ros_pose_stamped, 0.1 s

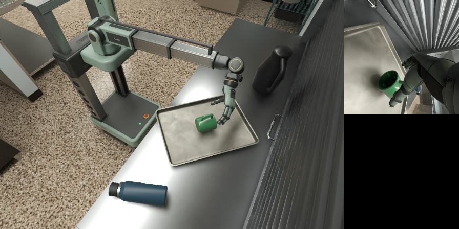R 873 -131 107, -40 -43 -81, 73 -68 0, 96, tips 15 -12 123, 21 106 124, 4 106 125, -13 107 122. Camera 973 -710 886, -30 48 -82, 86 52 -1
pose: {position: {x: 0.8725, y: -0.1307, z: 0.1073}, orientation: {x: 0.873, y: 0.379, z: -0.282, w: 0.123}}
gripper: {position: 0.0960}
thumb: {thumb_x: 0.0150, thumb_y: -0.0120, thumb_z: 0.1231}
index: {index_x: 0.0211, index_y: 0.1056, index_z: 0.1242}
middle: {middle_x: 0.0040, middle_y: 0.1063, middle_z: 0.1253}
ring: {ring_x: -0.0125, ring_y: 0.1067, ring_z: 0.1216}

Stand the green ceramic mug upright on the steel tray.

pose: {position: {x: 0.8592, y: -0.1528, z: 0.0691}, orientation: {x: 0.873, y: 0.379, z: -0.282, w: 0.123}}
